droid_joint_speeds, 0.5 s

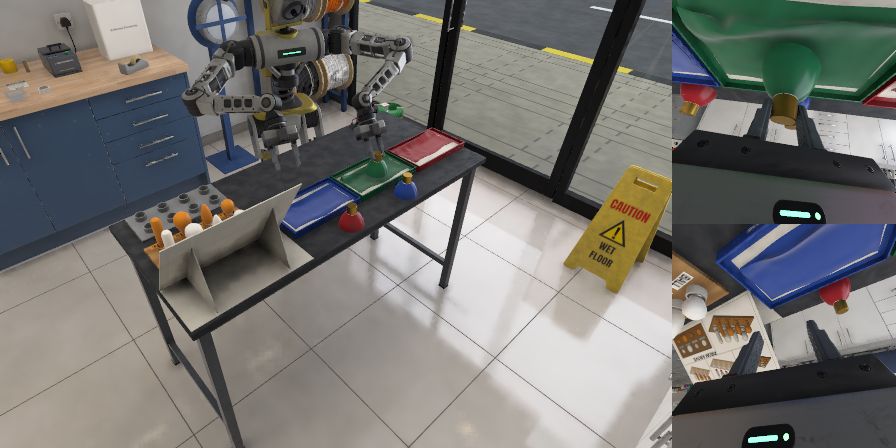R joints 72 43 -71 97 -132 73 52, 597 -200 185, 63 2 -78, -3 100 0, 61. L joints 94 37 -115 103 50 -61 -91, 548 168 105, 58 6 -81, -11 99 0, 33. Torso joints 422. Base. Camera 1799 -566 967, -70 32 -64, 41 91 0

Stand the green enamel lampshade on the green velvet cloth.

[0.00, 0.00, 0.00, 0.00, 0.00, 0.00, 0.00, 0.44, -0.04, -0.01, -0.01, -0.02, -0.05, 0.02, 0.03, 0.77, 0.000, 0.000, 0.000, 0.000]
